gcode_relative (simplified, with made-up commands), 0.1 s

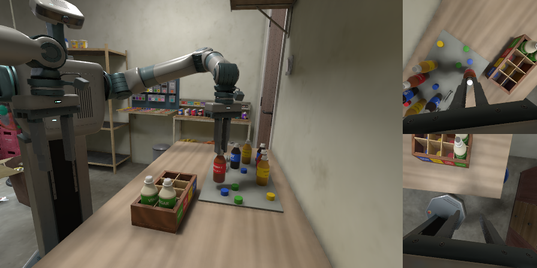R 410 -154 979, 0 0 -100, 40 -92 0, 60. L 646 266 961, 0 -1 -100, -36 -93 0, 19. Base. Camera 978 -325 1180, -56 79 -24, 81 59 4

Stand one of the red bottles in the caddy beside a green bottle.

T2 G91 G1 X-6.1 Y-17.6 Z10.8 A0.0 B0.0 C0.0 S0.1
